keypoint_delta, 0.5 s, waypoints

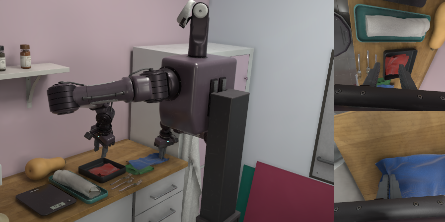R 19 813 1907, -10 99 10, -72 0 -69, 3. L -258 633 1500, -16 92 35, -74 -35 58, 40. Base. Camera 1708, 2 27 96, 100 -6 0

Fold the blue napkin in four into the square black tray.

R498503497496499497503499503 L500500500 B500500500
